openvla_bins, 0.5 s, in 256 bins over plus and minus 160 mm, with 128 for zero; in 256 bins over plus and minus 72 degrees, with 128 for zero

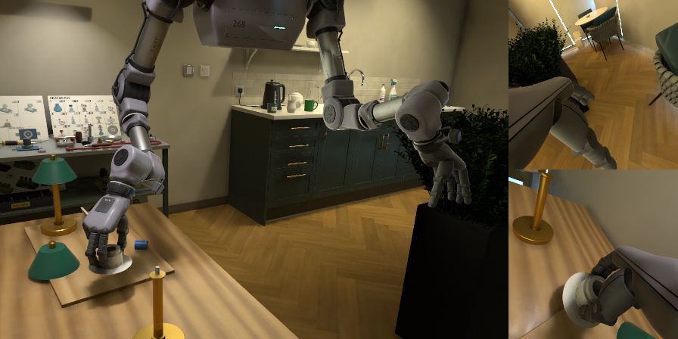R -326 199 888, -5 96 27, -33 24 -91, 43, tips 15 17 124, 23 75 125, 5 76 125, -12 43 56, -28 40 50. L 447 71 896, -1 100 9, -86 4 -51, 96, tips 15 12 123, 26 -105 124, 5 -106 125, -16 -106 122, -40 -102 103. Base. Camera 1303, 5 -96 -27

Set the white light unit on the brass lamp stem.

155 99 90 131 65 110 77 128 128 128 128 128 128 128 128 128 128 128 128 128 128 128 128 128 128 128 128 128 255 128 128 128 128 128 128 128 128 128 128 128 128 128 128 128 128 128 128
